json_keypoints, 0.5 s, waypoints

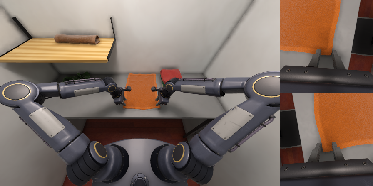R 423 -130 873, 10 25 -96, 99 -3 10, 32. L 424 115 874, 10 -24 -96, -99 -3 -10, 32. Base. Head 0 52. Camera 48 0 1468, 61 0 -79, 0 -100 0
{"right": {"points": [410.6, -159.9, 988.9, 397.1, -129.3, 870.8, 448.8, -131.1, 875.8]}, "left": {"points": [411.9, 143.6, 989.7, 397.9, 113.9, 871.3, 450.0, 115.2, 876.4]}, "base": [0.0, 0.0, 0.000], "head": [0.000, 0.908]}

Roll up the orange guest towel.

{"right": {"points": [414.2, -199.8, 961.6, 394.8, -136.7, 858.1, 446.7, -137.7, 860.8]}, "left": {"points": [415.3, 177.8, 962.3, 395.2, 114.8, 858.8, 447.5, 115.7, 861.4]}, "base": [0.1, 0.1, 0.000], "head": [0.002, 0.906]}
